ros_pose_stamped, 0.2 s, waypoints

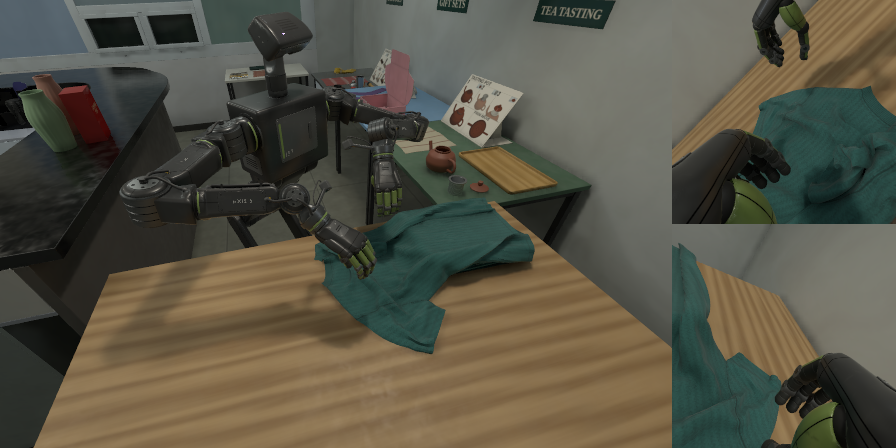R 526 -208 953, 21 10 -97, 94 27 23, 35, tips 15 22 125, 21 72 125, 4 72 125, -13 72 122, -27 75 109. L 422 21 955, 0 1 -100, -74 67 0, 50, tips 15 -14 124, 21 -79 125, 4 -80 125, -13 -80 121, -28 -82 109. Base. Camera 841 -605 1488, -54 56 -63, 73 68 -3
right_pose: {position: {x: 0.5257, y: -0.2079, z: 0.9529}, orientation: {x: 0.596, y: 0.795, z: 0.104, w: 0.054}}
right_gripper: {position: 0.0349}
right_thumb: {thumb_x: 0.0150, thumb_y: 0.0217, thumb_z: 0.1246}
right_index: {index_x: 0.0210, index_y: 0.0715, index_z: 0.1252}
right_middle: {middle_x: 0.0042, middle_y: 0.0717, middle_z: 0.1250}
right_ring: {ring_x: -0.0125, ring_y: 0.0723, ring_z: 0.1216}
right_little: {little_x: -0.0274, little_y: 0.0745, little_z: 0.1092}
left_pose: {position: {x: 0.4222, y: 0.0205, z: 0.9550}, orientation: {x: -0.404, y: 0.915, z: 0.003, w: 0.003}}
left_gripper: {position: 0.0502}
left_thumb: {thumb_x: 0.0152, thumb_y: -0.0142, thumb_z: 0.1244}
left_index: {index_x: 0.0207, index_y: -0.0791, index_z: 0.1252}
left_middle: {middle_x: 0.0042, middle_y: -0.0796, middle_z: 0.1254}
left_ring: {ring_x: -0.0125, ring_y: -0.0801, ring_z: 0.1214}
left_little: {little_x: -0.0277, little_y: -0.0817, little_z: 0.1091}
base: {forward: 0.0000, left: 0.0000, turn_left: 0.000}

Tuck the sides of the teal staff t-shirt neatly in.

right_pose: {position: {x: 0.4938, y: -0.2077, z: 0.9516}, orientation: {x: 0.509, y: 0.852, z: 0.123, w: 0.030}}
right_gripper: {position: 0.0353}
right_thumb: {thumb_x: 0.0151, thumb_y: 0.0214, thumb_z: 0.1238}
right_index: {index_x: 0.0217, index_y: 0.0717, index_z: 0.1252}
right_middle: {middle_x: 0.0042, middle_y: 0.0718, middle_z: 0.1250}
right_ring: {ring_x: -0.0126, ring_y: 0.0720, ring_z: 0.1217}
right_little: {little_x: -0.0273, little_y: 0.0747, little_z: 0.1092}
left_pose: {position: {x: 0.4297, y: 0.0063, z: 0.9401}, orientation: {x: -0.412, y: 0.911, z: 0.004, w: 0.003}}
left_thumb: {thumb_x: 0.0151, thumb_y: -0.0137, thumb_z: 0.1244}
left_index: {index_x: 0.0207, index_y: -0.0788, index_z: 0.1252}
left_middle: {middle_x: 0.0042, middle_y: -0.0795, middle_z: 0.1253}
left_ring: {ring_x: -0.0126, ring_y: -0.0802, ring_z: 0.1214}
base: {forward: 0.0002, left: 0.0004, turn_left: 0.000}
